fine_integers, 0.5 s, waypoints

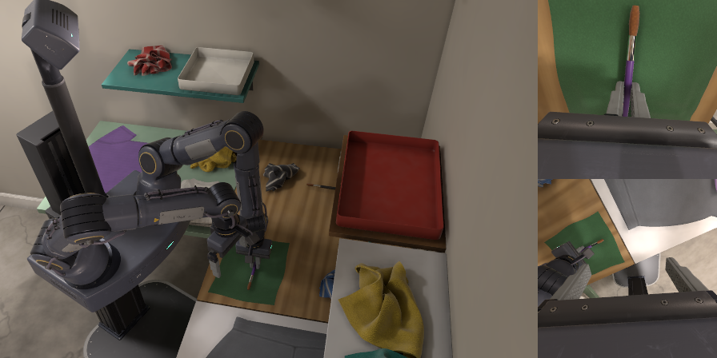R 444 41 1064, 0 0 -100, 0 -100 0, 110. L 383 228 769, 0 0 -100, -94 -35 0, 10. Base. Camera 998 -572 2154, -41 59 -70, 84 55 -2
44409,4075,106351,31404,-14,-18,11000,38271,22766,76888,25844,-17844,-75,967,0,0,0

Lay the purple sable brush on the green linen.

44419,4072,106345,31407,-14,-19,11000,38251,22679,76556,25884,-17871,21,2467,-1,-23,-1
